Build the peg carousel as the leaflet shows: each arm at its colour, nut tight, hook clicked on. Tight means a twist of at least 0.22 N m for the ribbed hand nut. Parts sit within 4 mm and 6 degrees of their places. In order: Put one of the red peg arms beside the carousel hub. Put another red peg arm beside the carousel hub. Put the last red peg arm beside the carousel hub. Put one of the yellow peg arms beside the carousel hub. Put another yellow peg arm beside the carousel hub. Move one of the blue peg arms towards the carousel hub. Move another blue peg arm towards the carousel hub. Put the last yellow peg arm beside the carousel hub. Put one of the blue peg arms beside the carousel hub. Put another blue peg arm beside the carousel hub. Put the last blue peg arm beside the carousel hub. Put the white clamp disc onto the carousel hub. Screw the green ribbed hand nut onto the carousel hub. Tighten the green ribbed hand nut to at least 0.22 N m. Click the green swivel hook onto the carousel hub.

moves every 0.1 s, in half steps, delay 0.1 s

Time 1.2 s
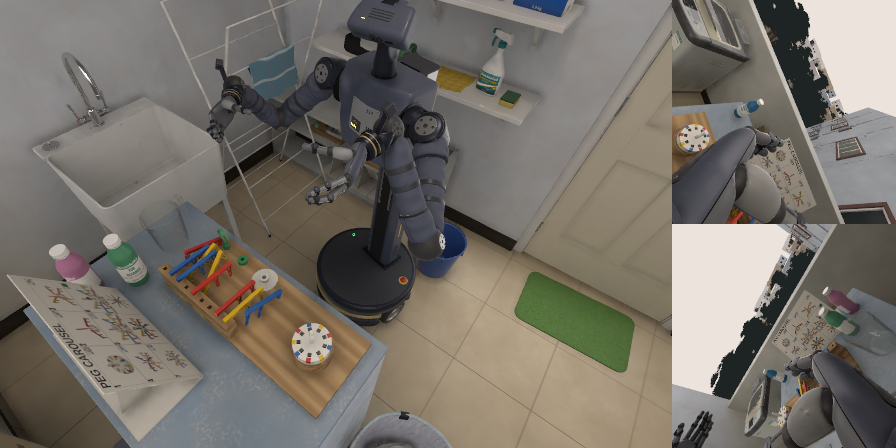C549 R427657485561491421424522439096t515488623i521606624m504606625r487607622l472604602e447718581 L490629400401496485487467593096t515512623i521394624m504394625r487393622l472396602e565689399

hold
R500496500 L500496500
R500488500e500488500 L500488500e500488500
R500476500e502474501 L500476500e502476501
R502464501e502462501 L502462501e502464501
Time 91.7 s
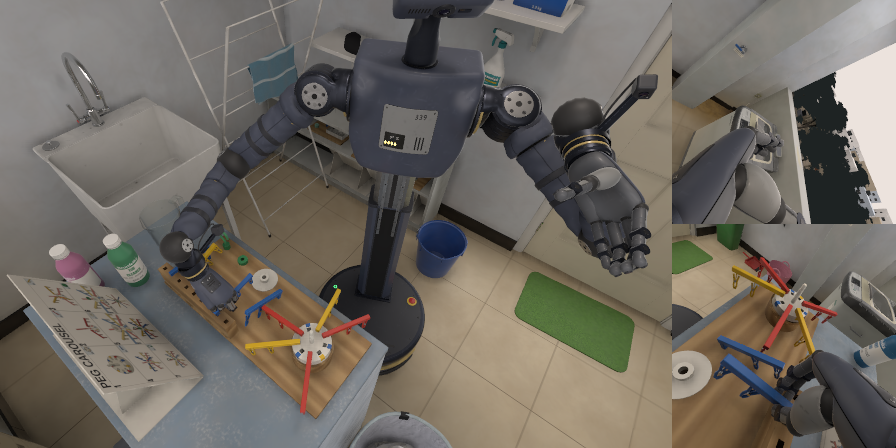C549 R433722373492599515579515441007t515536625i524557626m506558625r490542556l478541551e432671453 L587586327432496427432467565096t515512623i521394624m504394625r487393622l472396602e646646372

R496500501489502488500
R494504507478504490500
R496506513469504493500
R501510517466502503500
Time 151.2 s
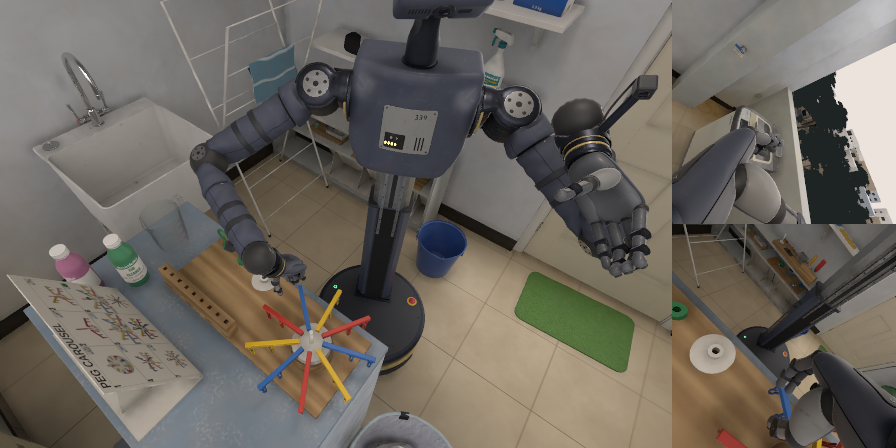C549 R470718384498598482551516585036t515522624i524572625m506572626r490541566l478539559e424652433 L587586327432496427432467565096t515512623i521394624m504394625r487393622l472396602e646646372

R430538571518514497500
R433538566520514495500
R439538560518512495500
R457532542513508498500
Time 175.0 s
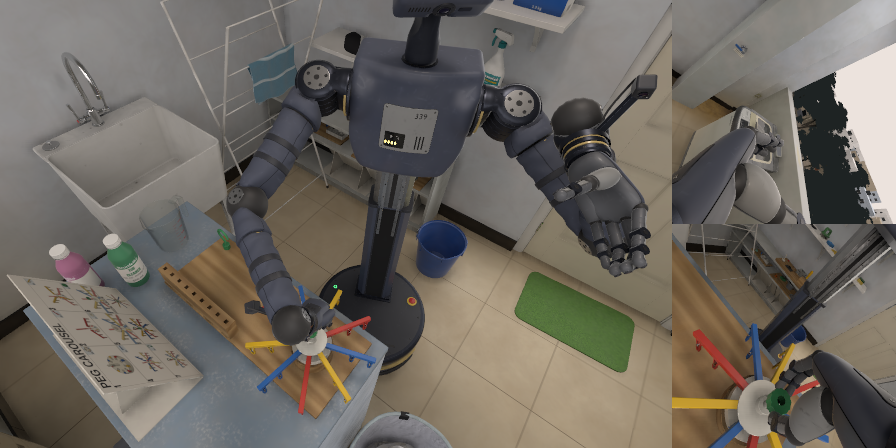C549 R491712348500600493537506593026t515526624i524568625m506567625r490542556l478542551e454654398 L587586327432496427432467565096t515512623i521394624m504394625r487393622l472396602e646646372

R500512500510500501500
R499518502
R499522502
R500522500500500500500
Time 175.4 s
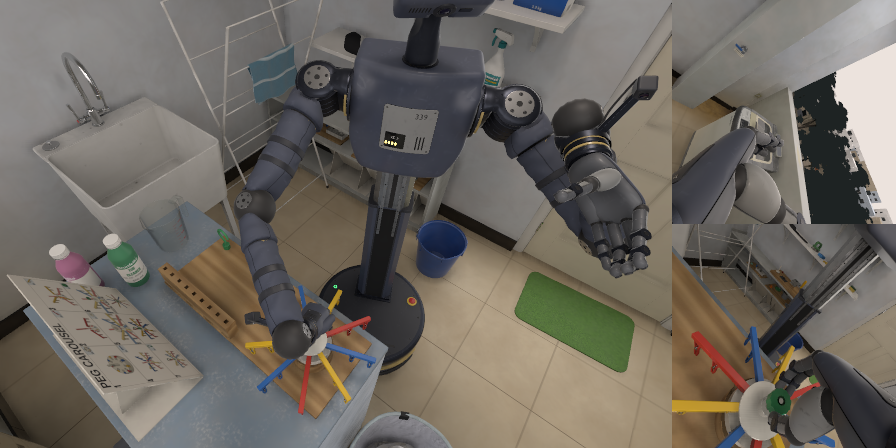C549 R491716348500600500537500593026t515526624i524568625m506567625r490542556l478542551e459653395 L587587326432496427432467565096t515512623i521394624m504394625r487393622l472396602e646646372

R500514500
hold
hold
hold
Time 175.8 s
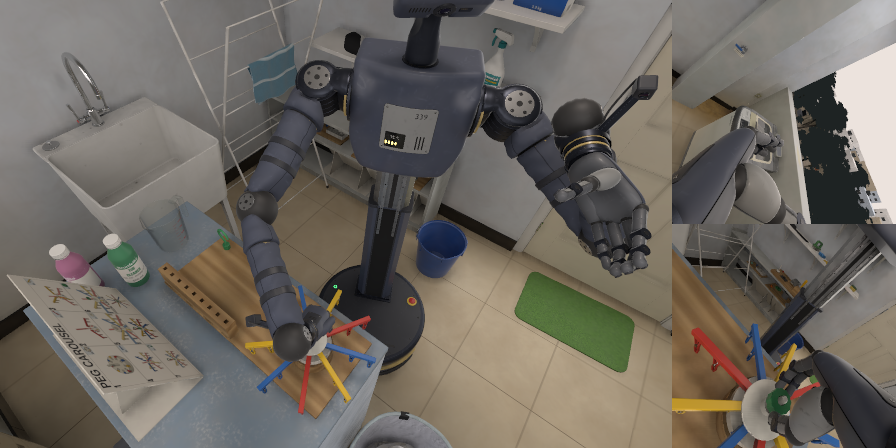C549 R491718348500600500537500593026t515526624i524568625m506567625r490542556l478542551e460654395 L587587327432496427432466565096t515512623i521394624m504394625r487393622l472396602e646646372

R500504500500524500500t501524492i499488496m499489496r500501500e488500507
R500506500500550500500t503535485i498482494m499484493
R500506500500576500500t504536485i498481494m499483493
R500506500500594500500t504536485m500483493
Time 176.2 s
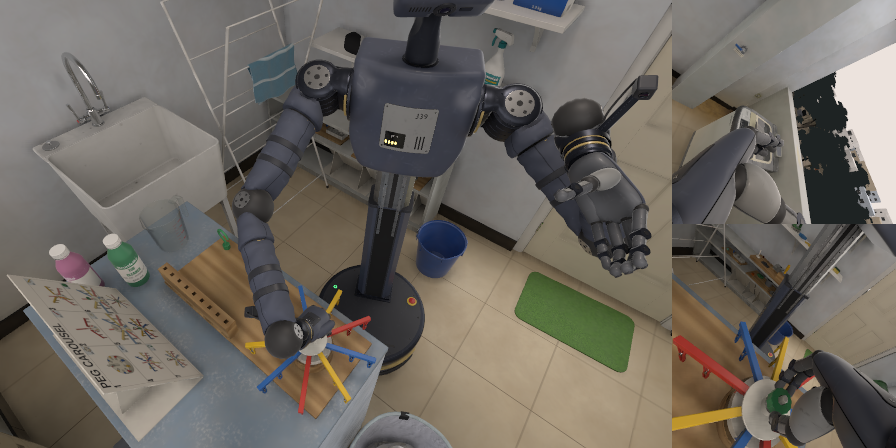C549 R491718348500600500564500576025t515527624i525567625m505566625r490543556l478542551e455656399 L587587327432496427432467565096t515512623i521394624m504394625r487393622l472396602e646646372

R499508502500602500500
R499508502499604498500e433526581
R498508499499604498500
R500508500500604500500
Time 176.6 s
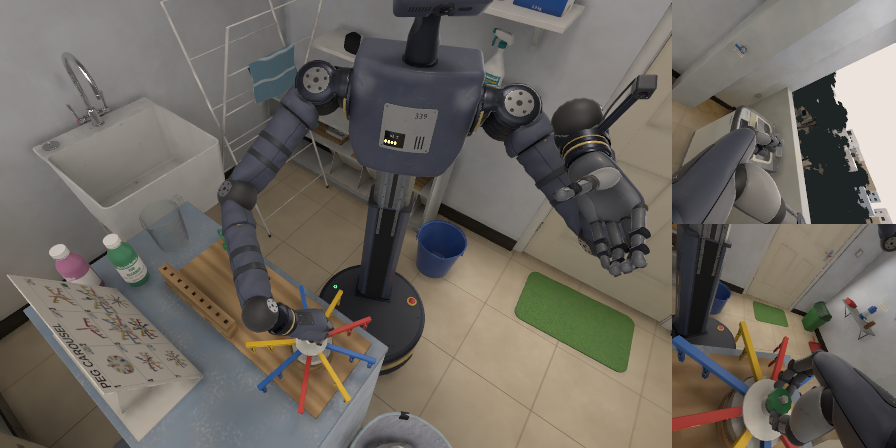C549 R491718348500600500598500521024t514527624i526566625m506567625r490543556l478542551e445660410 L587586327432496427432467565096t515512623i521394624m504394625r487393622l472396602e646646372

R500508500500604500500
R500508500501600498500
R500508500501596498500t506536484i496482494e477518564
R500508500500594500500e492526556
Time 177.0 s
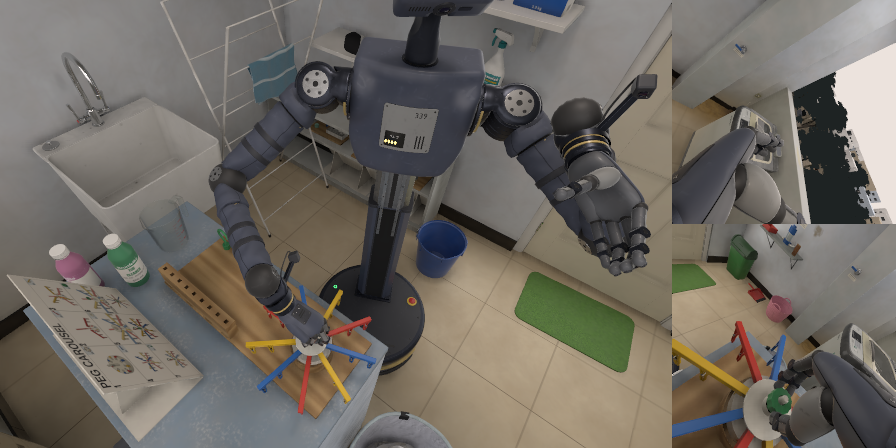C549 R491718348500600500586500450024t514527624i526566625m506566625r490543556l478542551e435663426 L587586327432496427432467565096t515512623i521394624m504394625r487393622l472396602e646646372

R500508500500592500500e507534548
R501508498500594500500
R501508498500596500500
R501508498500600500500
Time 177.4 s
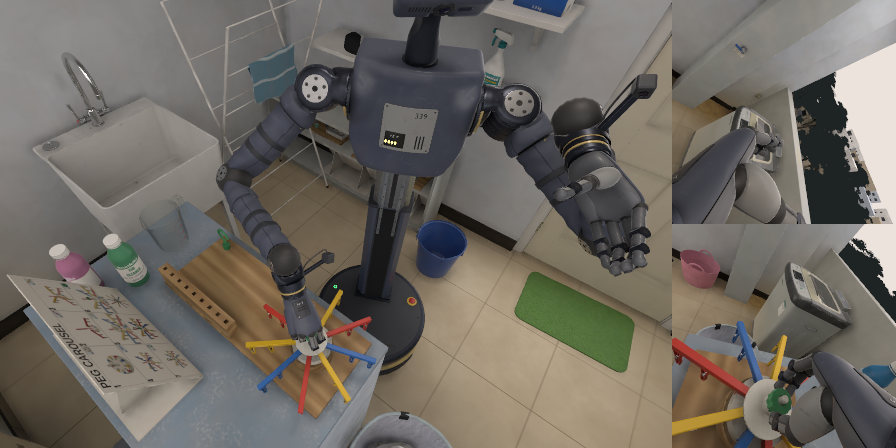C549 R491718348500600500535500406024t515527624i525566625m506566624r490543556l478542551e436670436 L587586327432496427432467565096t515512623i521394624m504394625r487393622l472396602e646646372

R501508498500604500500
R501508498499606502500
R499508498501606502500
R499508496502606501500
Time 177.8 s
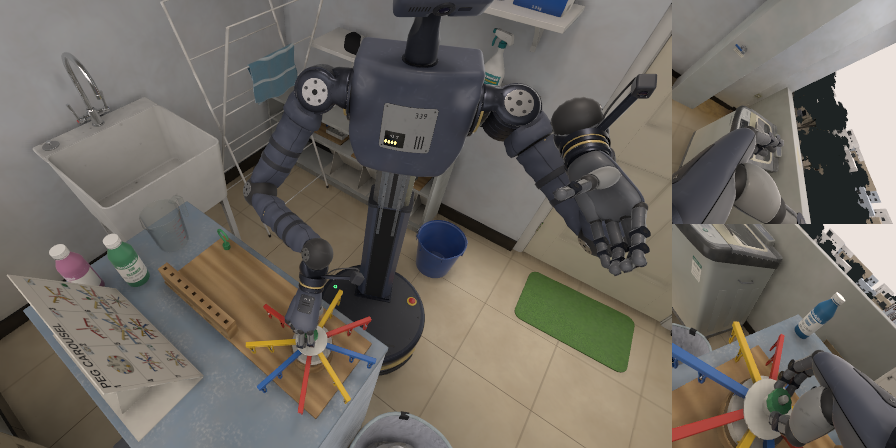C549 R491718348501600499462500408024t515527624i525566625m506566624r490543556l478542551e452683437 L587586327432496427432467565096t515512623i521394624m504394625r487393622l472396602e646646372

R499508498502606501500e606528456
R499508498502604501500t507537484i496482494e602514448
R499508498501584502500e584506455
R501508498501546502500
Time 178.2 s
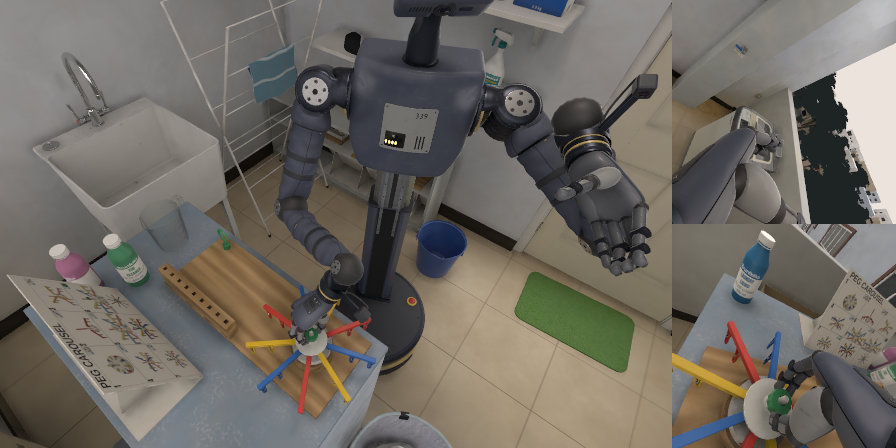C549 R491718348501600499407500464025t515527624i524566625m506566624r490543556l478542551e477690427 L588586327432496427432467565096t515512623i521394624m504394625r487393622l472396602e646646372

hold
hold
hold
R499504498t503522493i498489497m500491497
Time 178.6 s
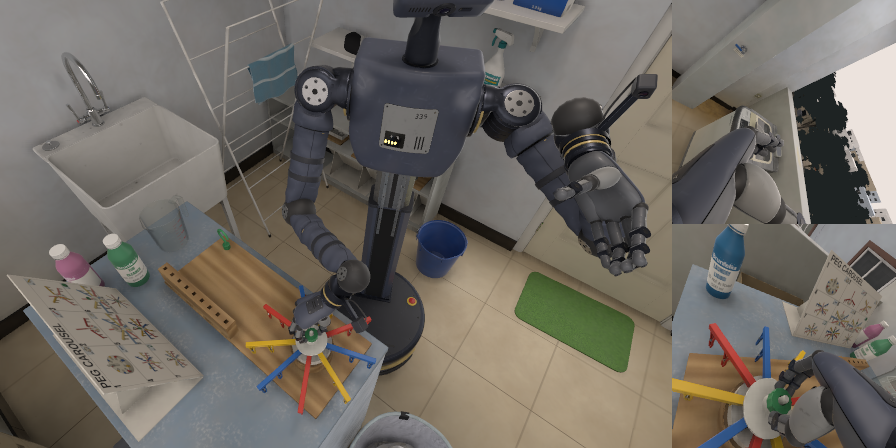C549 R491718348500600499405500470025t516527624i524566625m506566624r490543556l478542551e479690426 L587586327432496427432467565096t515512623i521394624m504394625r487393622l472396602e646646372

R499500498502496499500t500502500i500499500m500499500
R499500498500482500500t500499500i500501500m500501500
R499500498500464500500t500498500i500502500m500503500
R498500499500436500500t500497500i500504500m500503500
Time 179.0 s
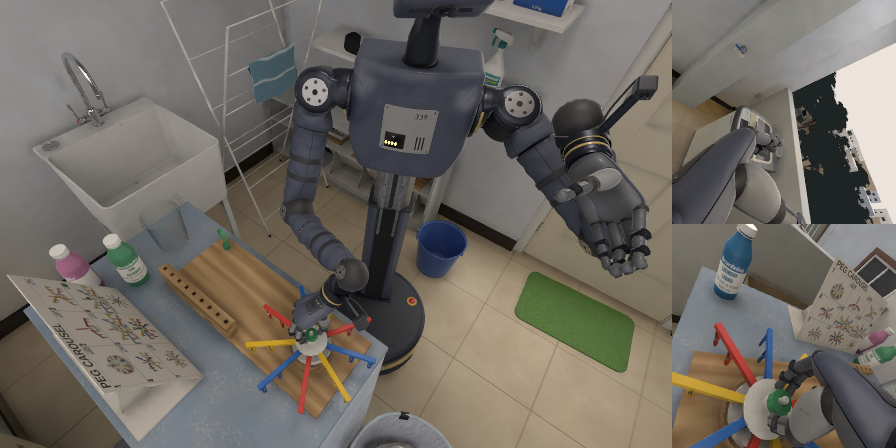C549 R491718348500600500410500457030t516524624i524568625m505568625r490543556l478542551e476690428 L587587326432496427432466565096t515512623i521394624m504394625r487393622l472396602e646646372

R498500499500410500500t499494500i500505500m500506500r500499502l500499501e407486542
R498500501500398500500m501504500r500497503l500499504
R498500501499394498500t499498500r500498506l501498506
R499500502499394498500t500501500r500500504l501500504e393450532
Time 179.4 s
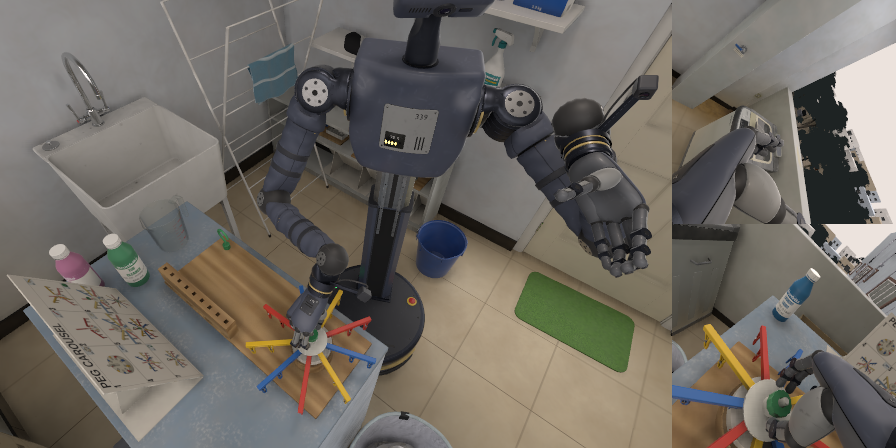C549 R491718348499600500451500413039t515519624i524573625m506573625r490541559l478540553e461687434 L587586327432496427432467565096t515512623i521394624m504394625r487393622l472396602e646646372

R499498502499394498500r500500503l500500503
R500498500501394498500r500500502l500500502
R500498500501396498500r500500502
R499498498499402498500r500500502l501500501
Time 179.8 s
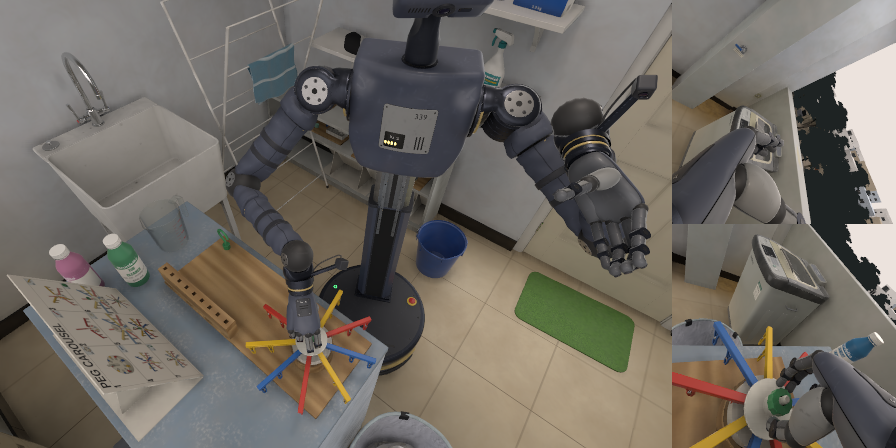C549 R491719348499600501527501404038t515520624i524573625m506573625r490541563l478540558e441675438 L587586327432496427432467565096t515512623i521394624m504394625r487393622l472396602e646646372

R499498498499408498500r500500502l501500501e462440464
R498498499499410498500e473438451
R498498499501408498500r500500501l500499501e490446441
R497498497501404498500
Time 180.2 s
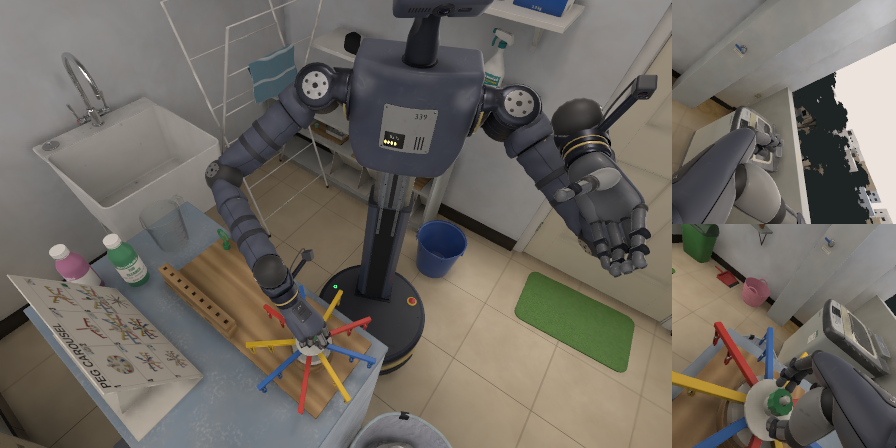C549 R491719348499600500582501442038t515520624i524573625m506573625r490541565l479540559e432662430 L587586327432496427432467565096t515512623i521394624m504394625r487393622l472396602e646646372

R501498498501398498500
R502498499501394498500
R502496499501394498500
R502498499500394500500
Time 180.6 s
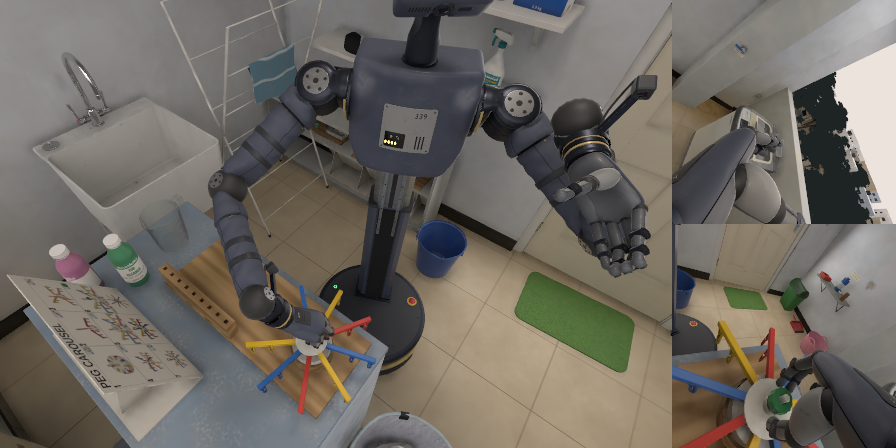C549 R491719348500600499599500514038t515520624i524573625m506573625r490541565l478539559e438658416 L587587327432496427432467565096t515512623i521394624m504394625r487393622l472396602e646646372

R502498501500394500500
R500498500502394501500e570472424
R500498500501394502500
R500496500501414502500
